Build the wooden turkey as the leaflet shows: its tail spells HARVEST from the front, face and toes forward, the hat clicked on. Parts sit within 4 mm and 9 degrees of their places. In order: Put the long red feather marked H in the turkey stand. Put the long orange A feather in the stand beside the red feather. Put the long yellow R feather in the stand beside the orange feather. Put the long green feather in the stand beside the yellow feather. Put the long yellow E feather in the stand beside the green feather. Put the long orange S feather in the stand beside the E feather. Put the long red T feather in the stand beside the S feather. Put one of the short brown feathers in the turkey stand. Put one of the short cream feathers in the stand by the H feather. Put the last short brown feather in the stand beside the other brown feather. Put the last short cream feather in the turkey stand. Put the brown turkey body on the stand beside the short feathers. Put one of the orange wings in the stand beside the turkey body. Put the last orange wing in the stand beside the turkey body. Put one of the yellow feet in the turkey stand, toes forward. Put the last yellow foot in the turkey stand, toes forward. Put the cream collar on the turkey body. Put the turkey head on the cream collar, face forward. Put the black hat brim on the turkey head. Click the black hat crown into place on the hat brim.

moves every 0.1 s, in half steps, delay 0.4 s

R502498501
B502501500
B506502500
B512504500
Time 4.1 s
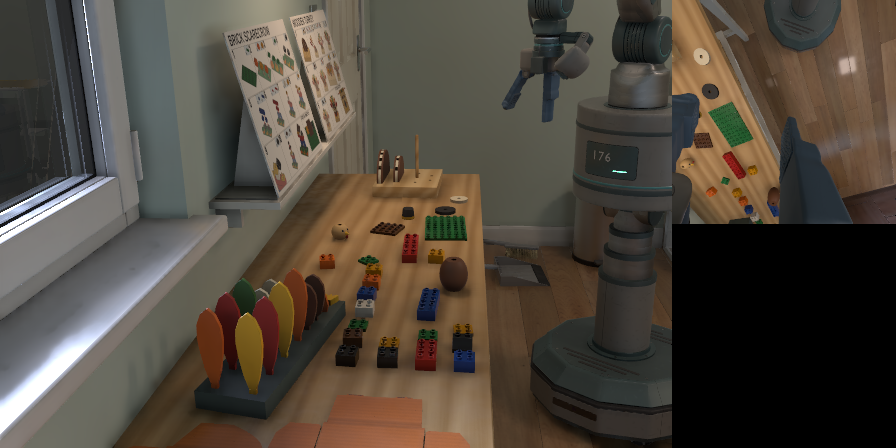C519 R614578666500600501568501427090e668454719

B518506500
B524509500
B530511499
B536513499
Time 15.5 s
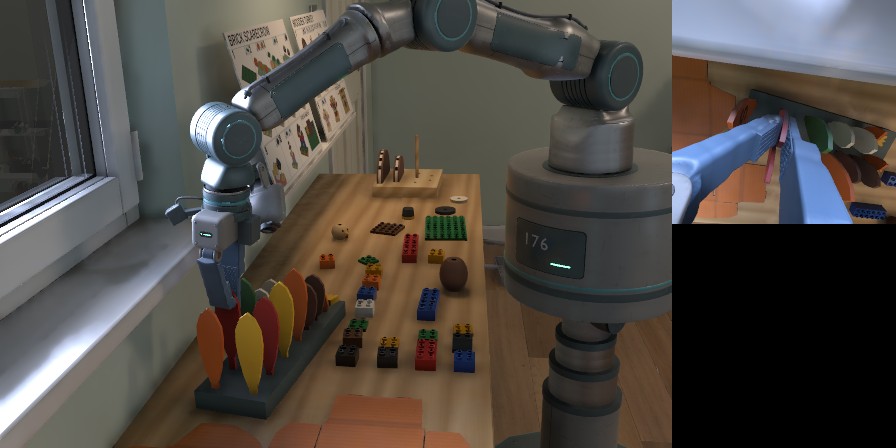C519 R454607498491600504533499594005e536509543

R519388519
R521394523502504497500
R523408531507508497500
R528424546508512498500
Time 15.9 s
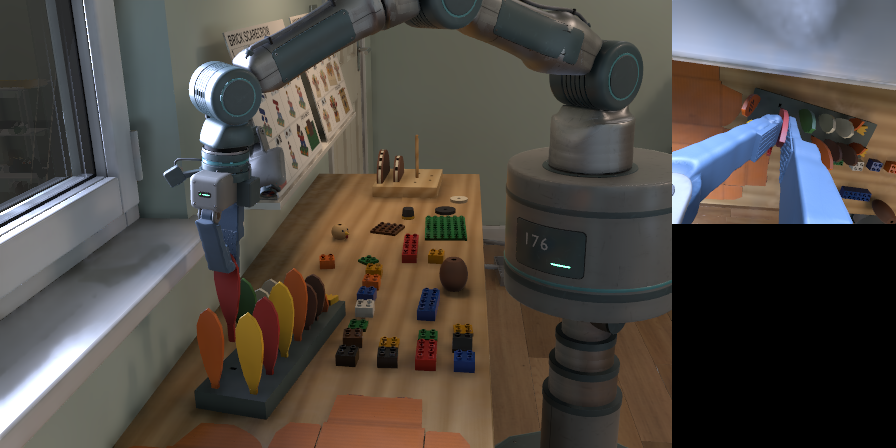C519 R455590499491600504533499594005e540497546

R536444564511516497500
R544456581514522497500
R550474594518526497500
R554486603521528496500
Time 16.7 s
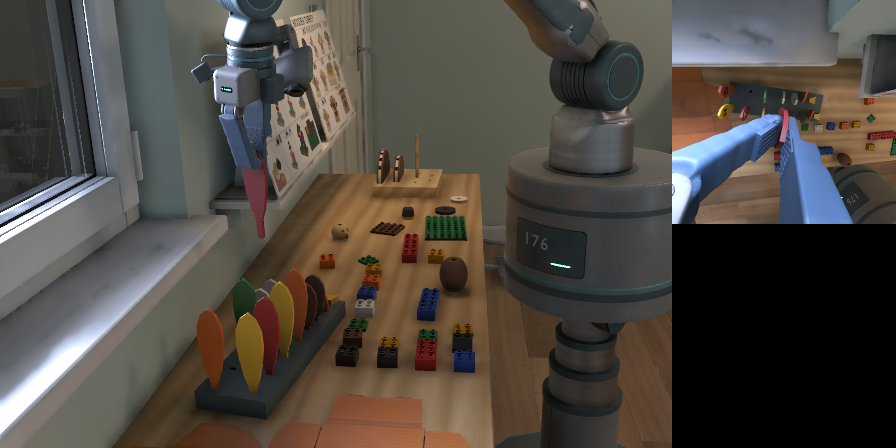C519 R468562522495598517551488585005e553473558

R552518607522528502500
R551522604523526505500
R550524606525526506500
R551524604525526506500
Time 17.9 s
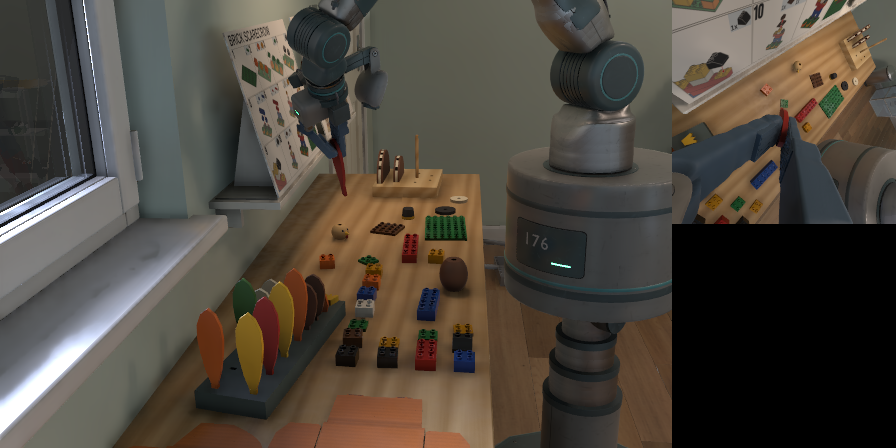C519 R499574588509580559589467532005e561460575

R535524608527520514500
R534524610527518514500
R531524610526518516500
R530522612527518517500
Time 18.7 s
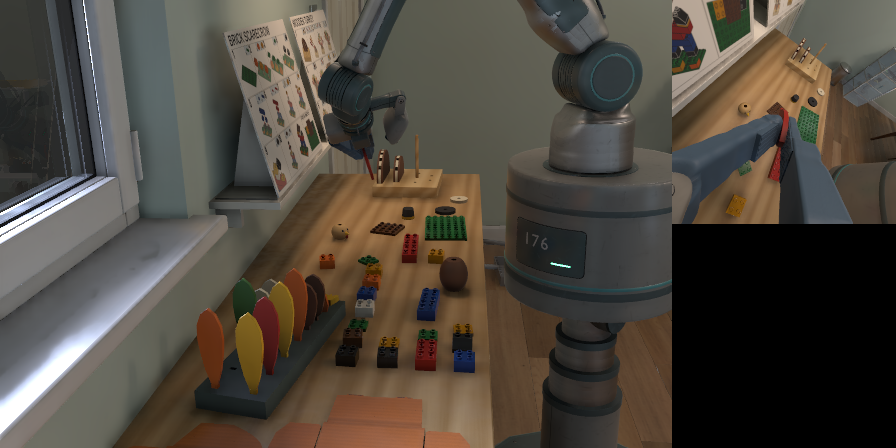C519 R513584633516559579598481494005e551466588

R511524612514506511500
R508524613510504506500
R506524612
R504524613
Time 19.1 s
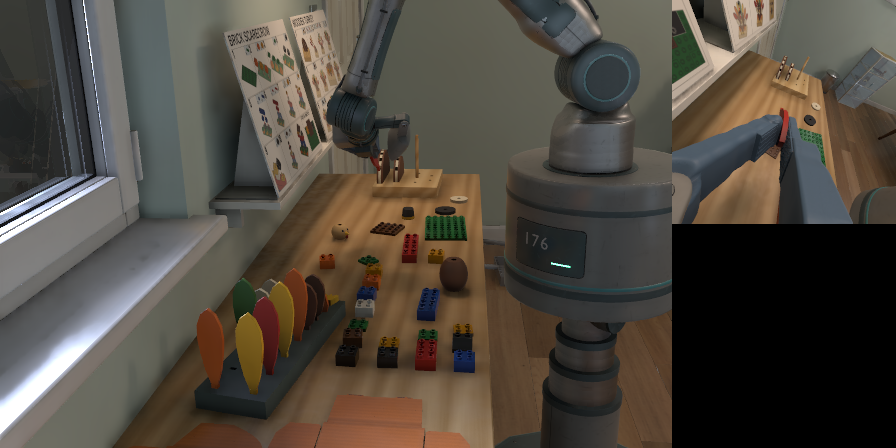C519 R517589657519546587598494482005e543473600

R504524613
R504524613
R503526610
R502526607
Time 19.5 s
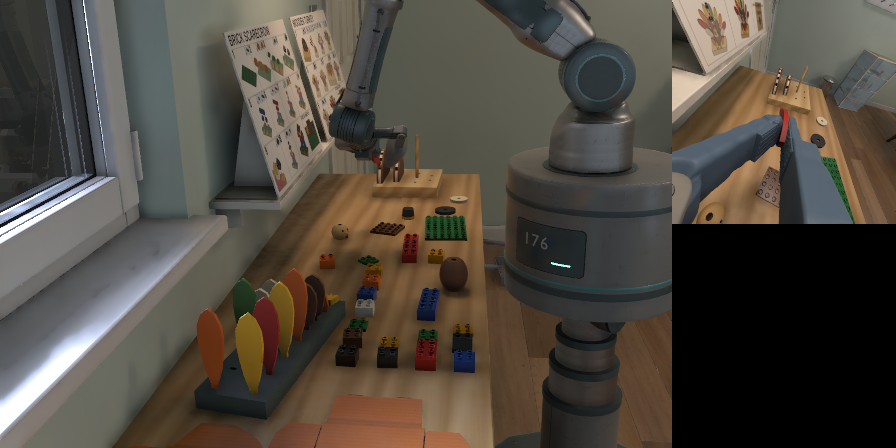C519 R518594680520542589598499478005e540480616

R504524596
R504522585
R506518567
R505516553
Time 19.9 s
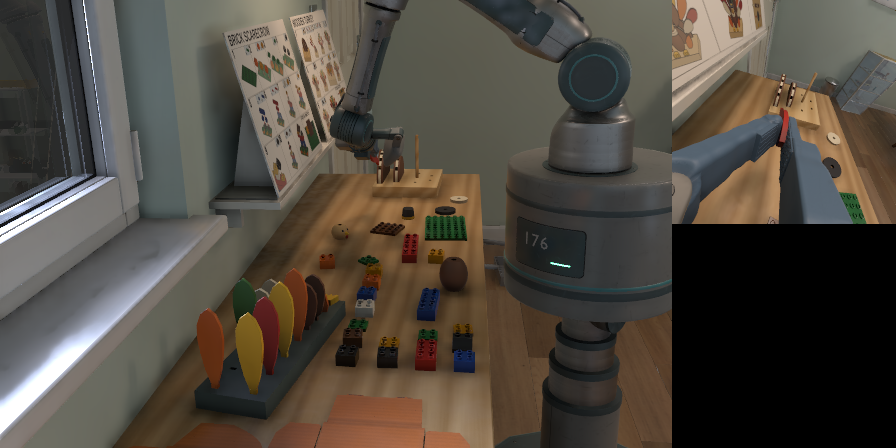C519 R518600703520542589598499478005e541487631

R504512535
R504508521
R504504509
hold
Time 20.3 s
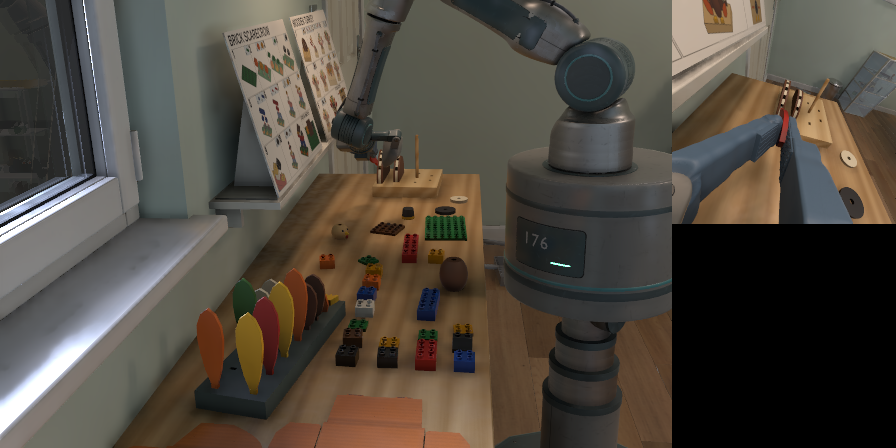C519 R519604720520542589598499478005e542492641

hold
hold
R506500501
R511502502499500502500
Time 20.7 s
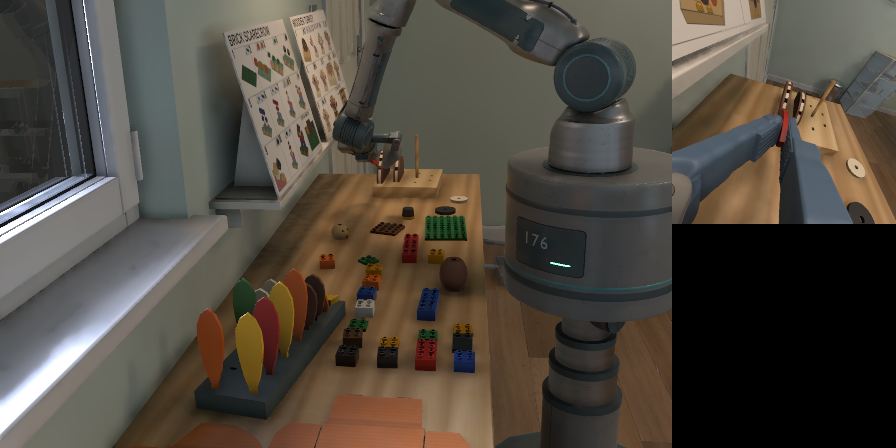C519 R519606724520542589598499479005e543494643

R511504505
R509504508
R507506511
R506506513
R506506513
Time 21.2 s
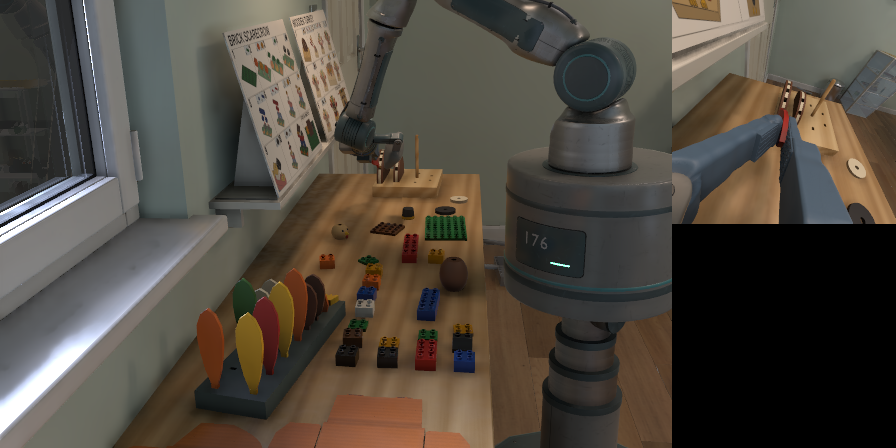C519 R520606724519542589598500479005e543494643

R507508516
R507508519
R507508519
R507506516
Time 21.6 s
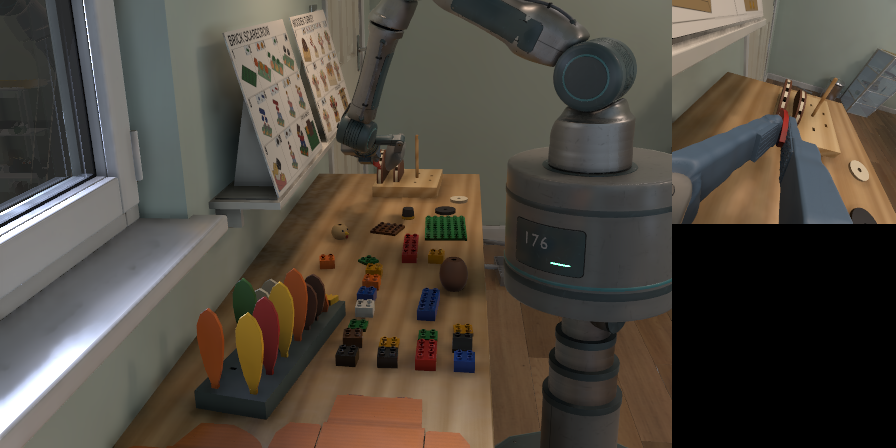C519 R521608727519542589598500479005e543495645

R505504510
hold
R502498501
hold
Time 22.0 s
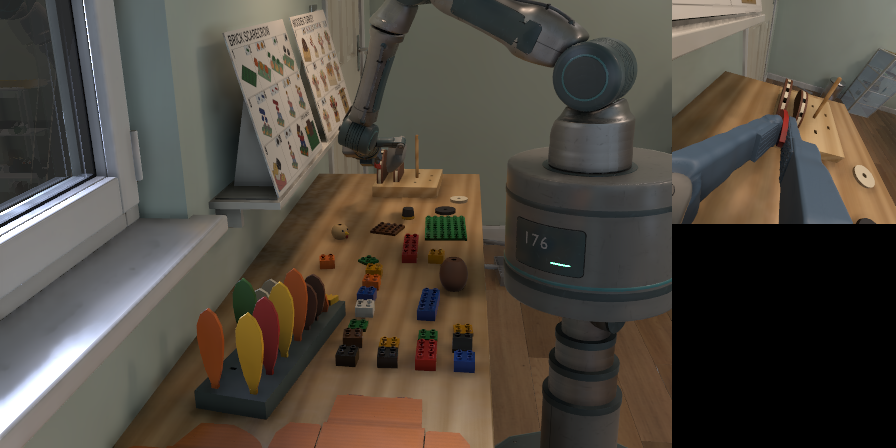C519 R522611731519542588598500479005e544498648

hold
R502498501500500500510
R502498501500500500509
hold
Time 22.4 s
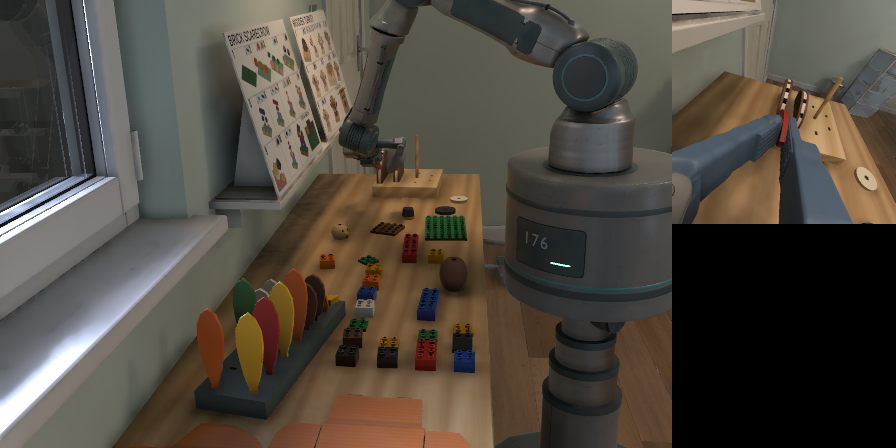C519 R522611731519542589598500479005e544498648

hold
hold
hold
hold
R503498499
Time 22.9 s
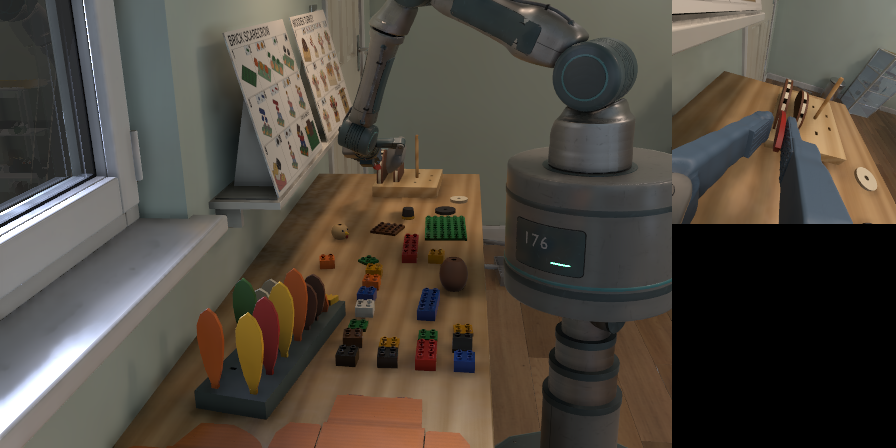C519 R522611731520542588598499479015e544498649

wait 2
R504494493
R507490485
R502486473
R497482467
R494478461
R492476455
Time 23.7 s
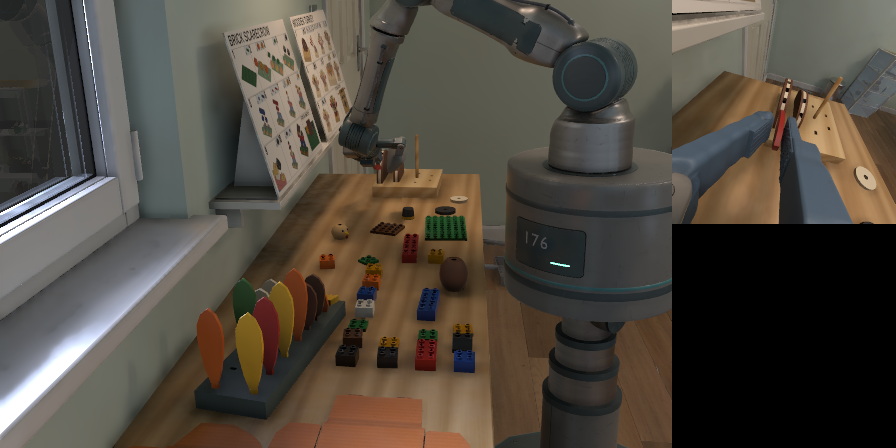C519 R523610730519542589598499479015e544497648

R489472442
R487466426498500499500
R485464409495498497500
R486464397490496494500
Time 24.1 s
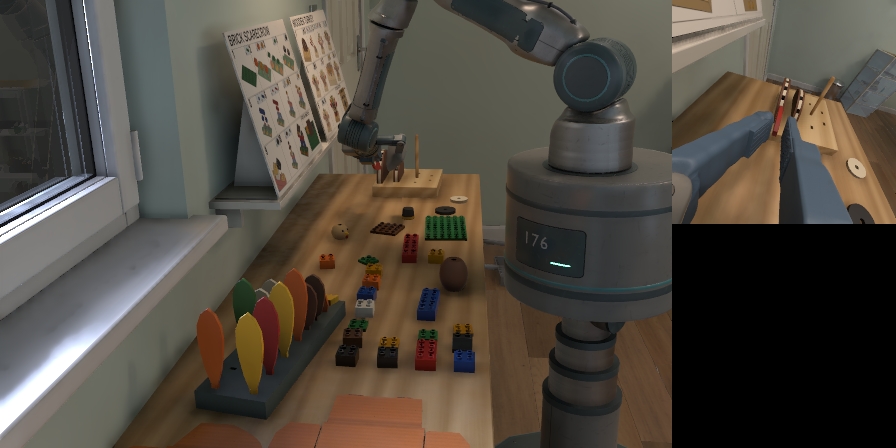C519 R521607722519542589598500479015e543493642

R484470392484494488500
R486474388478492482500
R487482387474488482500
R488486385474486482500
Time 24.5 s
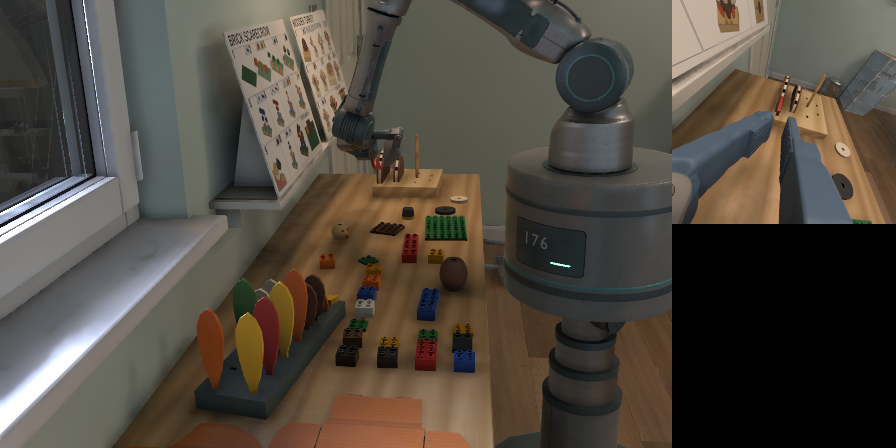C519 R518600704518545587598497481015e542484630

R488490385474486482500
R488494385471486482504
R491498384471486482500
R491498384473484483500
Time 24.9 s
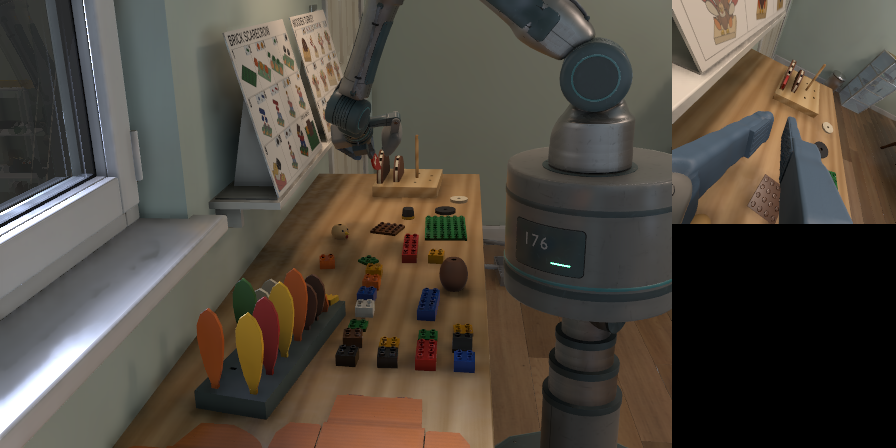C519 R515596680518556581598482491015e544475615

R487498384472482485500
R485498383472482485500
R482498384473482486500
R478500383472482488500
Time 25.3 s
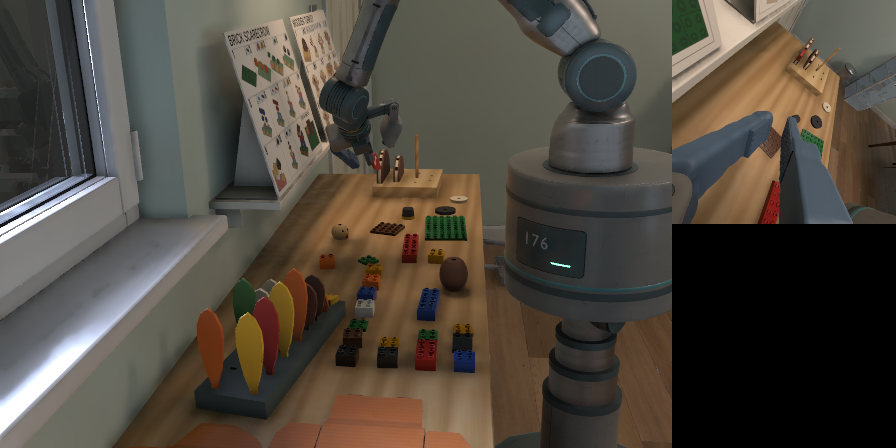C519 R512595656517568572595469506019e548469603

R477498385472480488500
R477498385472480488500
R475498384472478488500
R472498384471478489500
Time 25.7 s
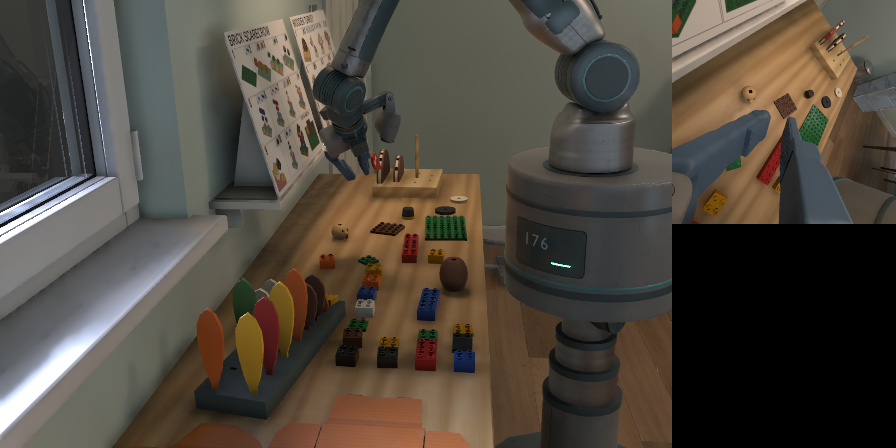C519 R508595632516578560589462525019e551466593

R471496386472478492500
R471496386474478493500
R470496385474476493500
R468498384474476493500
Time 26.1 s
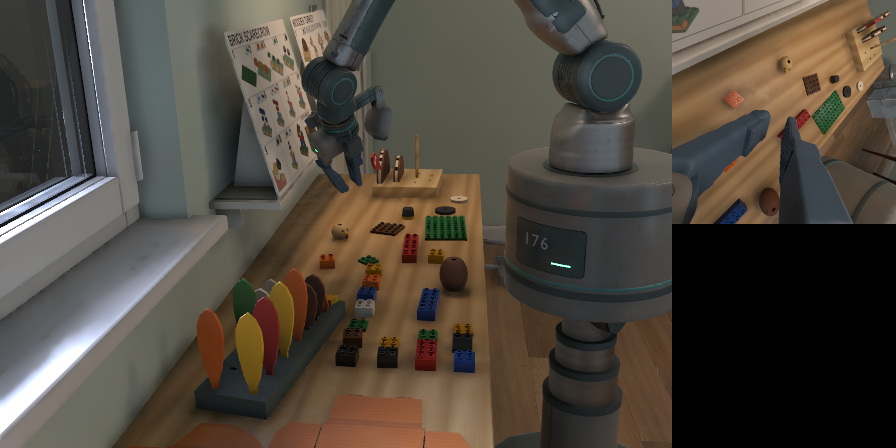C519 R503595608515587548580461545019e552465585

R468496384473476495500
R467496386472476497500
R467496386472474497500
R467498386473474498500
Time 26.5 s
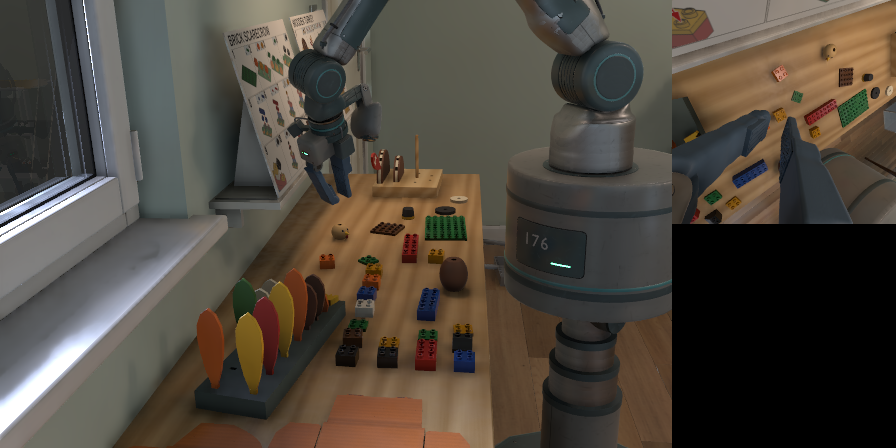C519 R496595584513593535569466564019e552466578

R467498386475474499500
R467498386474476500500
R467500386473474502500
R469502390475476503500
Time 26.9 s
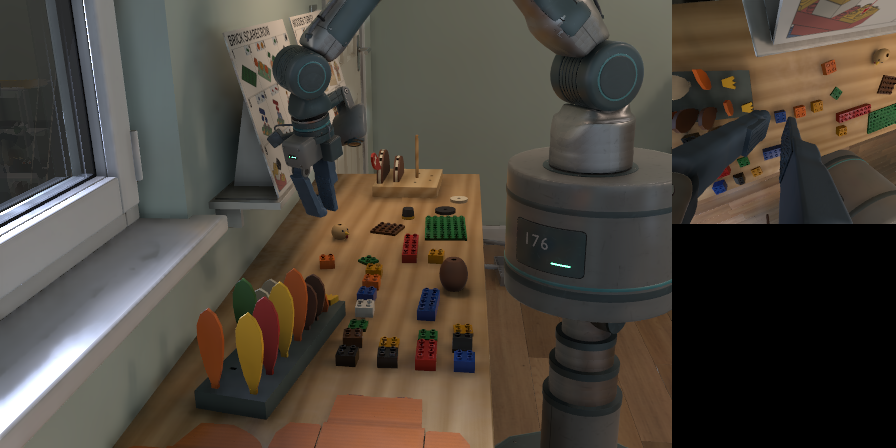C519 R490595560511597520555477580019e551469571

R472504401480480502500
R475508414485486502500
R481510432489492503500
R486512449493496503500
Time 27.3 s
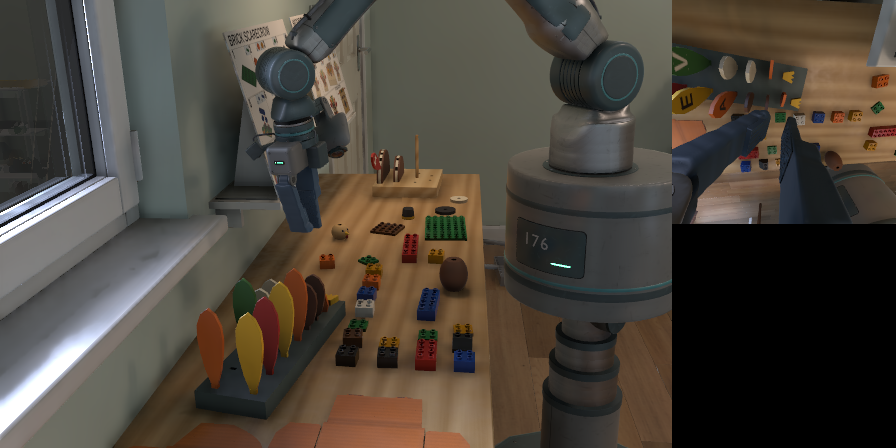C519 R483595537509599505540492591019e548474564

R494512468
R496512483
hold
R501502498
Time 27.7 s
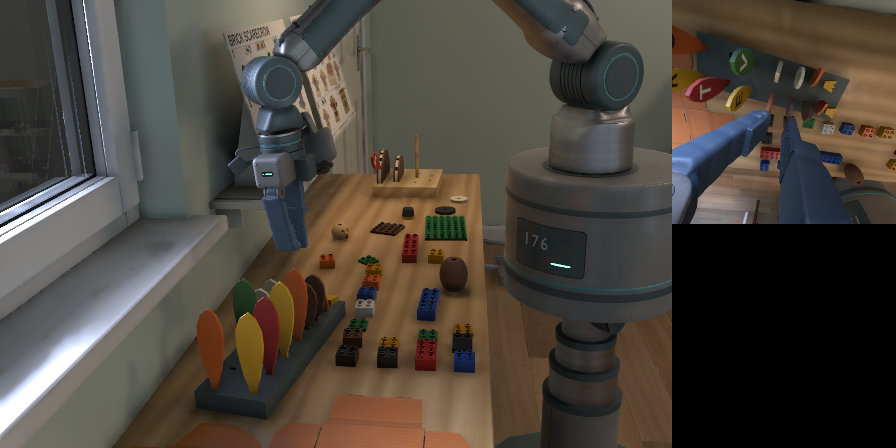C519 R479597522508600498533499594019e545481558

hold
hold
R503504499
R504514500500498500500
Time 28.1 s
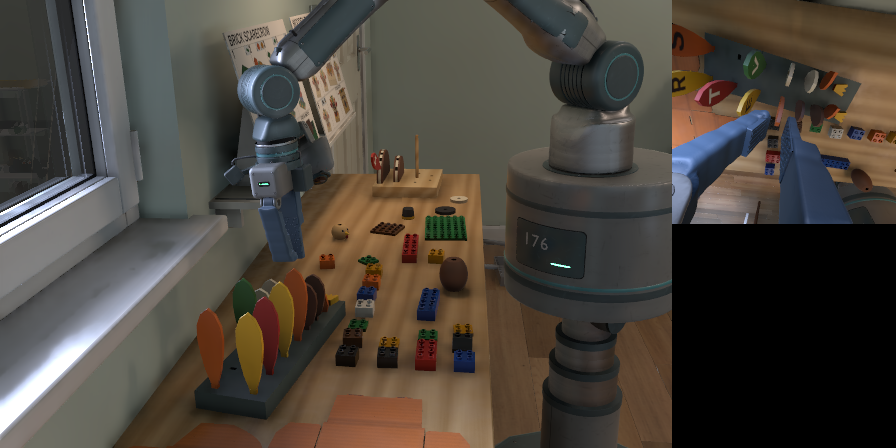C519 R478599520508600498533500594019e544482557

R506528499
R507538497
R505542496
R505538496
R503524495
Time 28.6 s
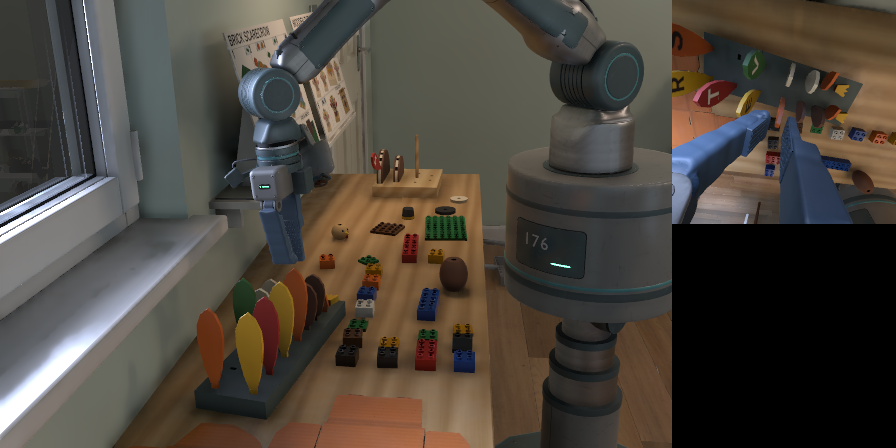C519 R478602520508600498532500595019e543484557

R503514495
R502504497
hold
hold
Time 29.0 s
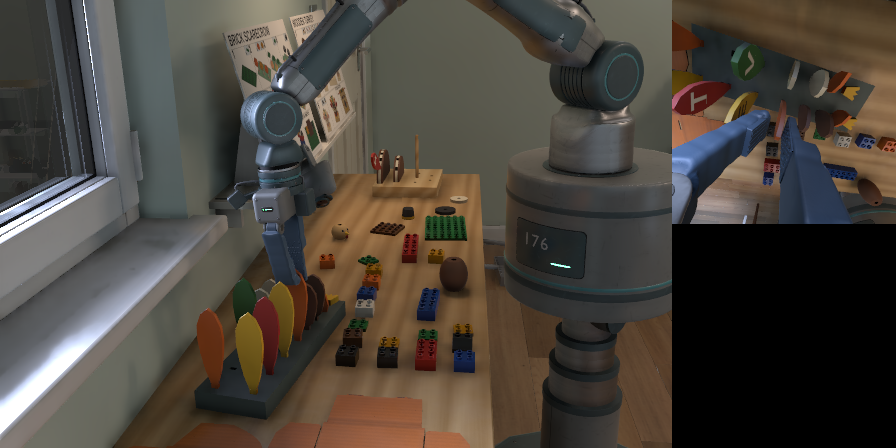C519 R479610519508600498532499595019e541488555

R502496501500500500481
hold
hold
R503498499
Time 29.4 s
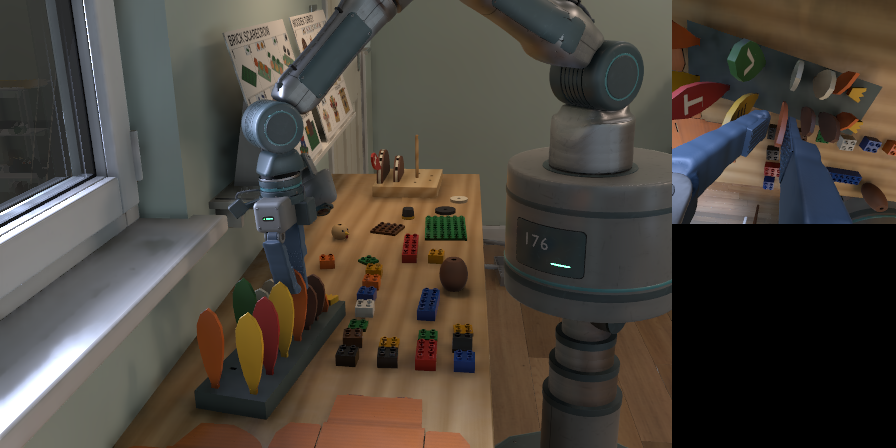C519 R479612518508600498532500595019e541489554

hold
hold
hold
hold
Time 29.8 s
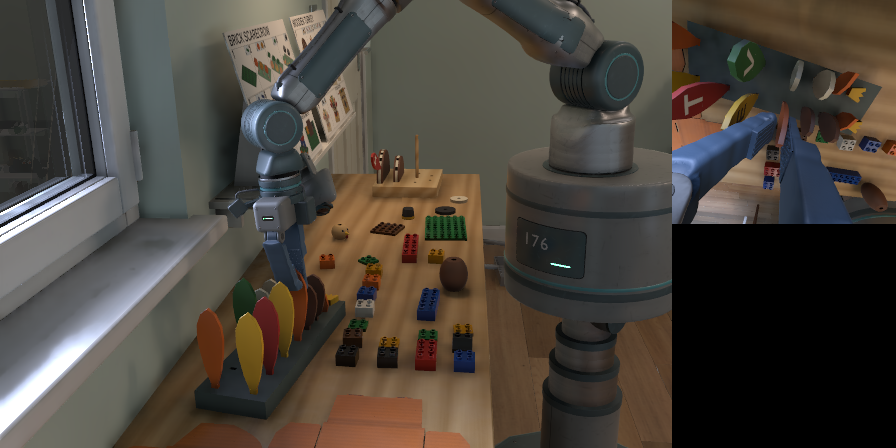C519 R478612518508600498532499595005e541489554

R503488499
R503476499
R502462501
R502452501
R502438501
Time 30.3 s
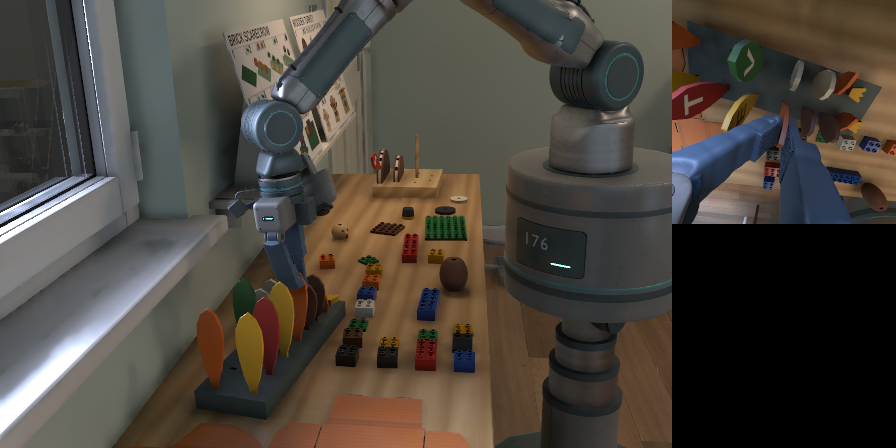C519 R478611518508600498532499595005e541489554

R503422502
R504406505
R505398510
R508402529
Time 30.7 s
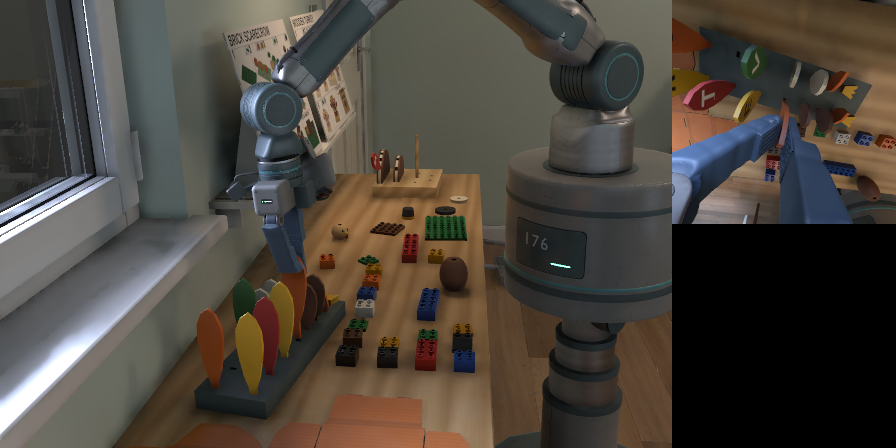C519 R478602518508600498532500595005e544484556

R512414550
R518432574501504498500
R521446592504508498500
R522462605508512498500
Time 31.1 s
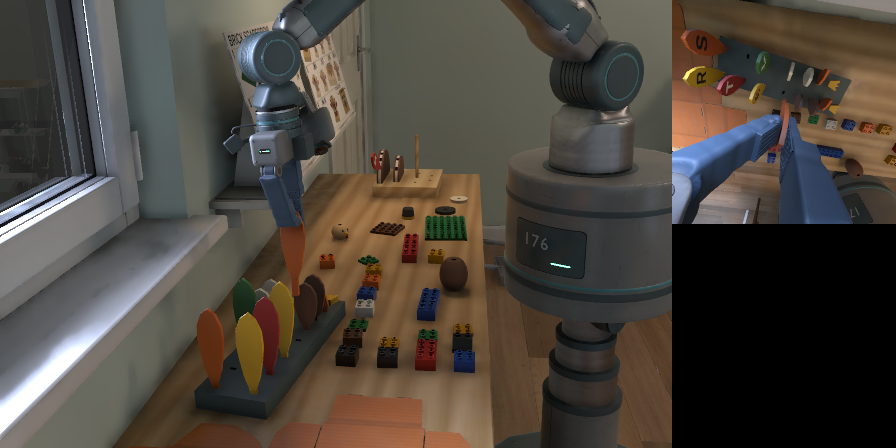C519 R479583521508600498532500595005e550474561

R524474611512518500500
R526484614514524499500
R526488614516526501500
R526492614517528499500
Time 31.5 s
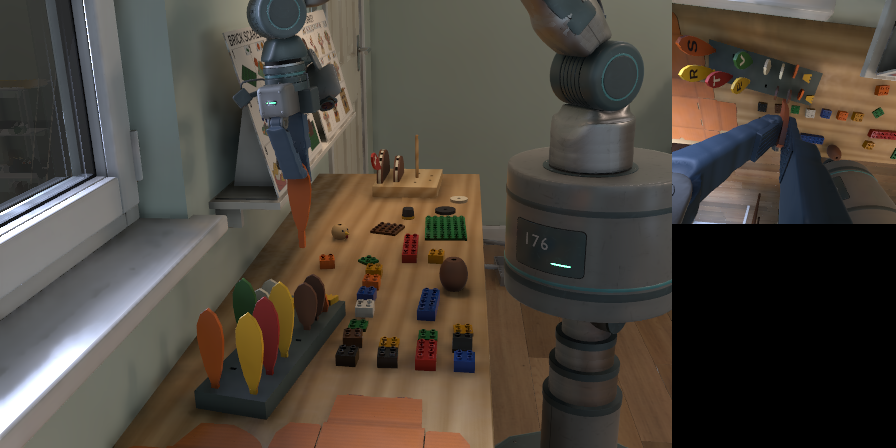C519 R482571539508600499537498593005e557464571

R528496616516528501500
R527496617516528501500
R527496617518528502500
R525498616518526502500
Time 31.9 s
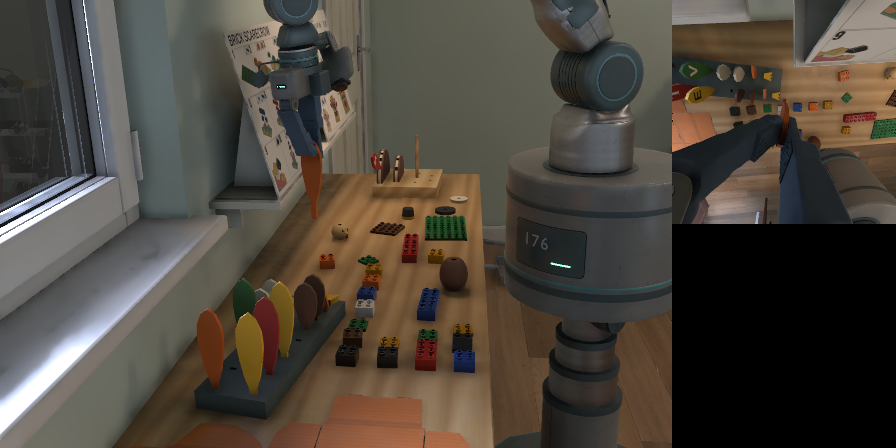C519 R487569563509599507553489584005e563458580

R526500614517526503500
R525500616516528505500
R525500616517528506500
R525500616518526504500
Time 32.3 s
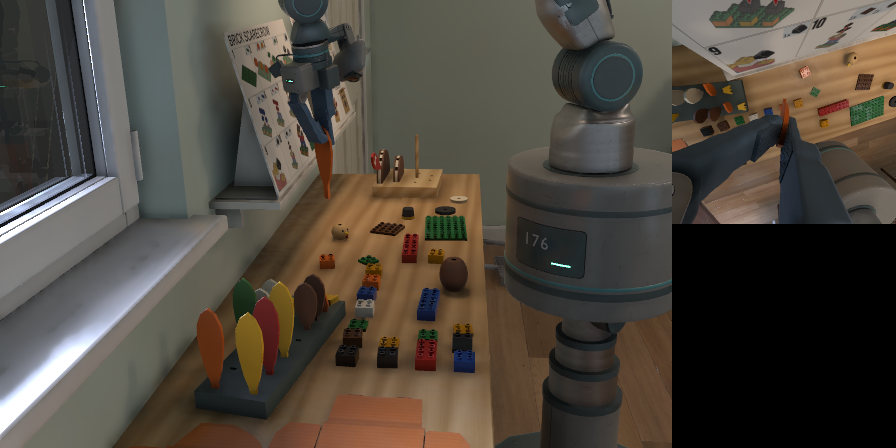C519 R492568587510598516569482570005e567455587

R526500614517526506500
R526502614517526506500
R525502616517526506500
R525502616516526508500
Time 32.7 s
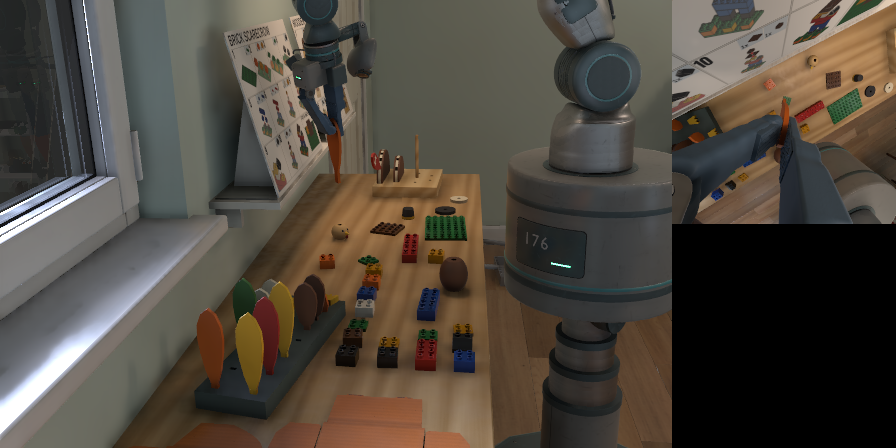C519 R497569611510596524582478554005e569453595

R525502616518526509500
R526502614518526509500
R526504614518526509500
R525504616517524510500
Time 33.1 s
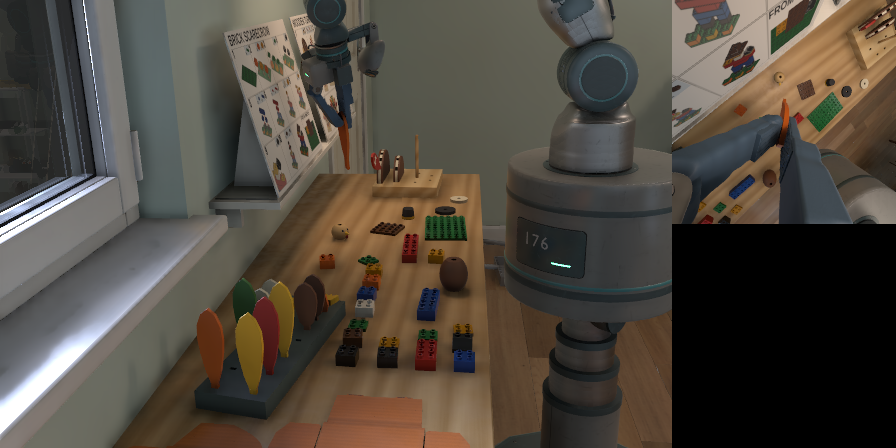C519 R502569635511594532591477535005e571452602

R527504617517524510500
R526506614519524512500
R526506614519524512500
R523508615518524513500
